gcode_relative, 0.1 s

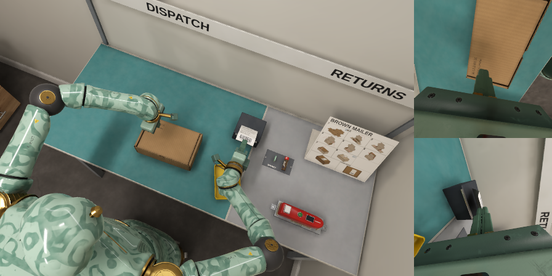R 626 -288 139, 96 2 -27, 27 0 96, 0. L 541 62 162, 15 1 -99, -99 -7 -15, 0. Base. Camera 157 -275 1235, 36 11 -93, 41 -91 5

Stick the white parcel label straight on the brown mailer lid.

T1 G91 G1 X-0.2 Y-0.1 Z1.0 A0.0 B0.0 C0.0 S0.0
